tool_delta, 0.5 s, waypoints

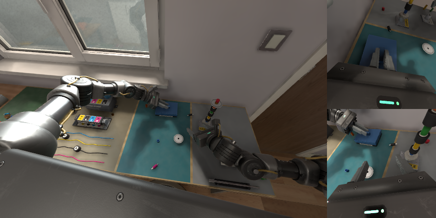R 170 560 304, -28 57 77, 94 -1 34, 78. L 20 627 501, 85 53 -8, -10 1 -99, 13. Base. Head 12 53. Camera 677, 0 80 60, 100 0 0

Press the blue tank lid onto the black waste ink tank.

R501502504500499500500 L504500497500498499487 B500500500
